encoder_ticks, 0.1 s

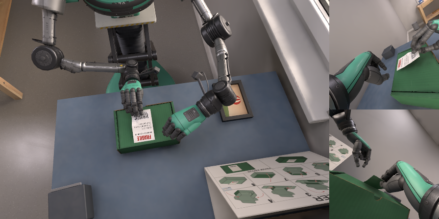R joints 58 24 -91 104 -59 -86 101, 542 18 933, 94 1 -33, 33 -3 94, 0, tips 15 40 124, 21 50 126, 4 51 125, -12 45 121, -27 49 110. L joints 61 31 -33 71 98 -65 -54, 640 110 960, 18 -44 -88, -34 81 -48, 3, tips 15 -34 124, 16 -60 125, 6 -44 74, -10 -40 66, -22 -39 59. Torso joints 224. Base. Camera 844 66 1626, -40 6 -92, 15 99 0
2708,2325,1009,3236,1376,1066,3198,0,15,40,124,21,50,126,4,51,125,-12,45,121,-27,49,110,2739,2401,1675,2861,3159,1309,1431,3,15,-34,124,16,-60,125,6,-44,74,-10,-40,66,-22,-39,59,224,0,0,2048

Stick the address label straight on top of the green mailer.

2708,2326,1009,3237,1377,1066,3198,0,16,52,119,20,41,122,5,46,122,-12,45,120,-27,49,110,2734,2388,1662,2875,3139,1334,1453,3,15,-33,125,16,-60,125,6,-43,74,-10,-40,66,-21,-39,59,224,0,0,2048
